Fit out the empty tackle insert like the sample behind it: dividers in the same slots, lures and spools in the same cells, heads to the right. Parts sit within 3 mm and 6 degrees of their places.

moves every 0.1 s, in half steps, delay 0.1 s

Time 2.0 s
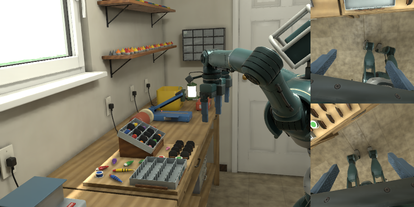C513 R577584619500600500554500584110e635539664 L550575534500600500554500584110e572521463

hold
R500494500 L500494500
R500482500e500482500 L500482500e500482500
R500466500e500464500 L500466500e500464500
R500452500e500454500 L500452500e500454500
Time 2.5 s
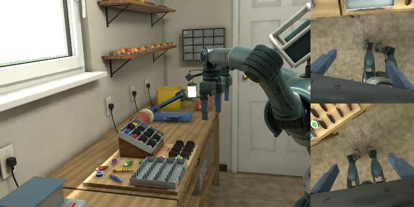C513 R576578619500600500554500584110e635535664 L550570534500600500554500584110e573517463

R500446500e499454498 L500446500e503454501
R500450500e499456498 L500450500e503456501
R500460500e500460500 L500460500e500460500
R500464500e500460500 L500464500e497462499
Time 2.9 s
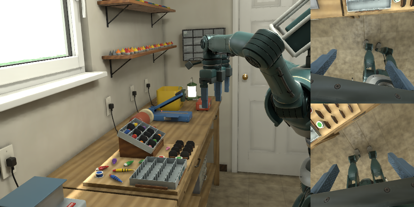C513 R576568619500600500554500584110e635526664 L550560534500600500554500584110e573508463

R500468500e501462502 L500468500e497462499
R500480500e499470503 L500480500e497468499
hold
hold
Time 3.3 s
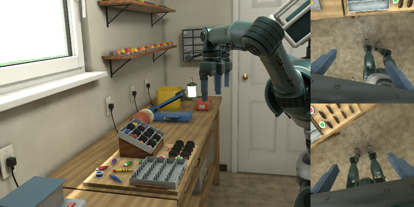C513 R577564619500600500554500584110e635520664 L550556534500600500554500584110e572502463

hold
hold
hold
B501501503
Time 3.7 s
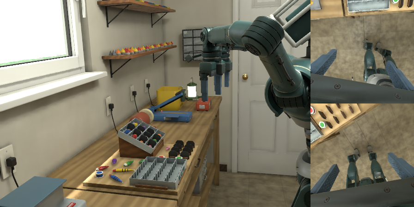C513 R577564619500600500554500584110e635520664 L550556534500600500554500584110e572502463

B506504512
B512508524
B519512537
B524517549
